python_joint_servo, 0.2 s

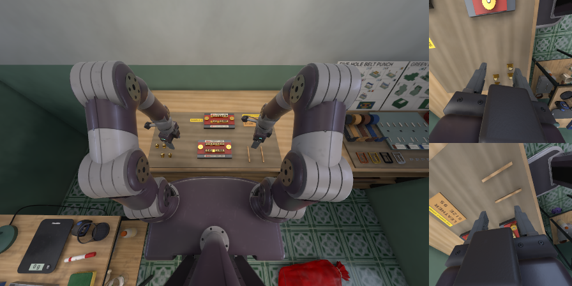R joints 5 8 40 108 2 24 101, 364 -213 137, 0 1 -100, -95 30 0, 60. L joints 4 10 37 111 1 22 -113, 362 209 133, 0 -1 -100, -95 30 -1, 60. Torso joints 732. Base. Head 0 62. Camera 6 0 788, 47 0 -88, 0 -100 0
right.servo_j([0.087, 0.137, 0.692, 1.892, 0.028, 0.420, 1.760])
right.gripper.move(0.060)
left.servo_j([0.074, 0.176, 0.640, 1.943, 0.023, 0.379, -1.970])
left.gripper.move(0.060)
torso.move(0.732)
base.move(0.000, 0.000, 0.000)
head.move(0.000, 1.083)

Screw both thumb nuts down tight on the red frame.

right.servo_j([0.095, 0.137, 0.689, 1.890, 0.004, 0.425, 1.774])
left.servo_j([0.085, 0.175, 0.637, 1.941, -0.002, 0.386, -1.958])
head.move(0.001, 1.080)
